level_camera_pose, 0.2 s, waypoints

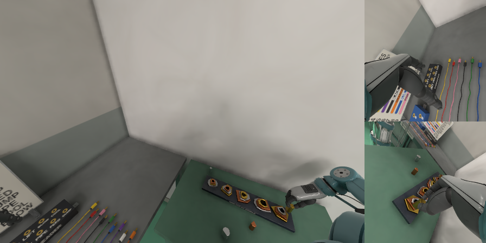R 489 591 280, 0 100 1, -98 0 20, 3, tips 15 35 124, 15 61 125, 7 45 63. L -471 433 113, 0 100 0, 42 0 -91, 96, tips 15 12 123, 21 -106 124, 4 -106 125. Base. Head -25 30. Camera 690, 0 50 87, 100 0 0
R622648320500600501402500520003t500500500i500500500m500500500 L382608278500600500542500409096t500500500i500500500m500500500 B500500500 E500500

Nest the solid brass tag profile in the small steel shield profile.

R619648321500600501400500502000t501514495i502487495 E501501
